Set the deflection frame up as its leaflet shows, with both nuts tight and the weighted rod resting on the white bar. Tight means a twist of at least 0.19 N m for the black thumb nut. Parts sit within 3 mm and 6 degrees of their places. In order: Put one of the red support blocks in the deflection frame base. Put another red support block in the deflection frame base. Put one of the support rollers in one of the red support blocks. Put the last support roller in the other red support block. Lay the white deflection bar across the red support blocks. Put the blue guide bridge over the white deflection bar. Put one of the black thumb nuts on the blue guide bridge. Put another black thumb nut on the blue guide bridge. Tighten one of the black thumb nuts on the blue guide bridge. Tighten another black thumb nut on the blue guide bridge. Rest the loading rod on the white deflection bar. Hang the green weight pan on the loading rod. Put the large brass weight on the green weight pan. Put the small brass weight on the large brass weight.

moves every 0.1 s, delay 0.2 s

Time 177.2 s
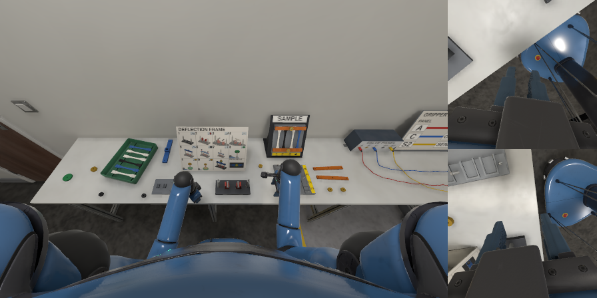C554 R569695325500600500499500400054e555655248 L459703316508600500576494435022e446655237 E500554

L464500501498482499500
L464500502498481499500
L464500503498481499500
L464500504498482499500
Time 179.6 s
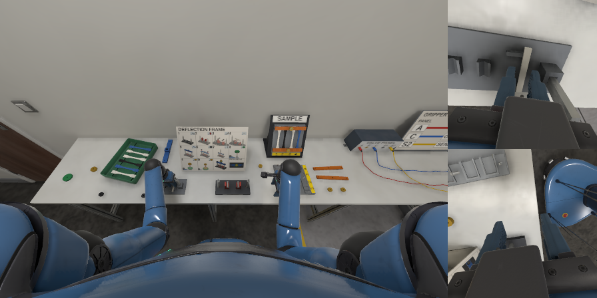C554 R569695325500600500499500400054e555655249 L424720342514599500599486499022e440653267 E500554

hold
hold
L500500500500500500478
hold
hold
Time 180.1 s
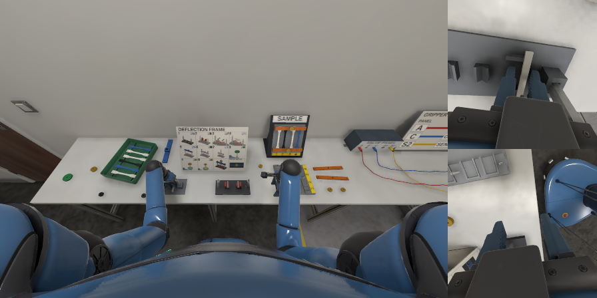C554 R569695325500600500499500400054e555655248 L424722342514599500599486499022e440653267 E500554

hold
hold
L500499499
L500498499
L500494500
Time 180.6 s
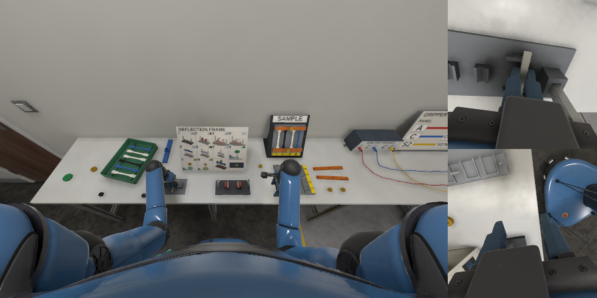C554 R569695325500600500499500400054e555655248 L424722342514599500599486499009e440653267 E500554

L500490500
L500487500
L500487500
L500492500
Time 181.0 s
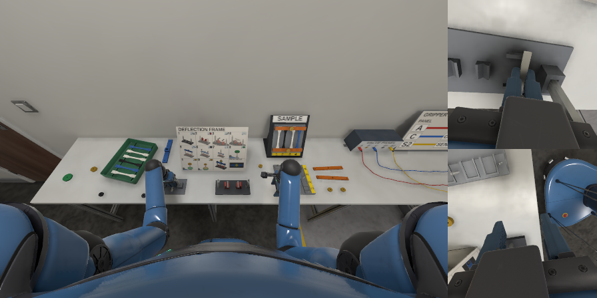C554 R569695325500600500499500400054e555655248 L424718342514599500599486499009e440653266 E500554

hold
hold
L500488498
L500477493
